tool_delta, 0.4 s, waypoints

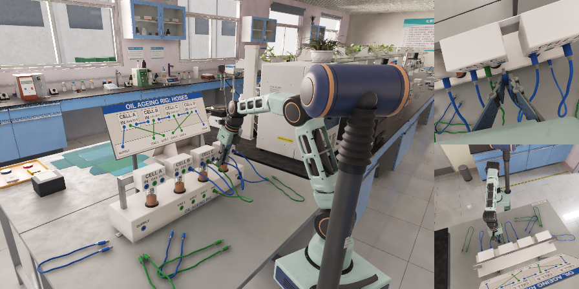R 26 516 1177, -24 95 21, 68 1 74, 12. Base. Camera 727, 1 34 94, 100 -2 0

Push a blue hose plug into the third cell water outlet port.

R512500505500500500488 B500500500
